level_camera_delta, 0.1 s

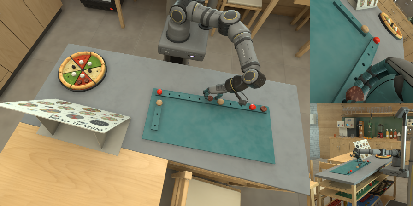R 267 714 354, 0 100 0, -97 0 24, 21, tips 13 23 104, 18 56 105, 3 56 105. Base. Camera 763, -1 91 42, 100 1 0

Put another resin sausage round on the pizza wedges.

R461479515500497500485t501512497i500492498m500495498 B500500500
